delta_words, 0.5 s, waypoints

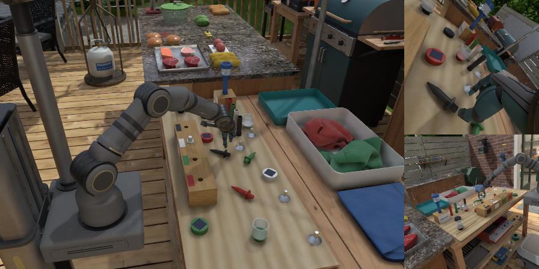R 112 784 1129, 0 100 0, 49 0 87, 22, tips 13 15 104, 13 63 105, 6 37 62. Base. Camera 872, 0 55 84, 100 0 0

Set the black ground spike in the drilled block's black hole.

R right 2 down 12 tipaway 1 cw 2 tipleft 1 open 1t501500500i500500500m500500499 B500500500
